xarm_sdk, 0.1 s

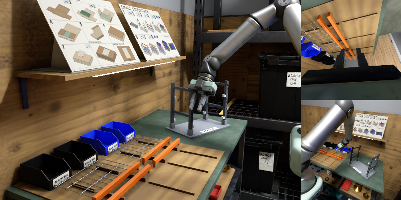R 507 32 1037, 12 58 -81, -98 18 -2, 29. Base. Camera 176 1080 1319, 45 -86 -22, -89 -46 0
arm.set_servo_cartesian([507.5, 31.9, 1037.4, -178.8, 36.2, -99.5])
arm.set_gripper_position(223)
base.move(0.0, 0.0, 0.0)

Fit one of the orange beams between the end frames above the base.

arm.set_servo_cartesian([522.7, 76.7, 1015.1, -179.1, 33.9, -96.3])
arm.set_gripper_position(300)
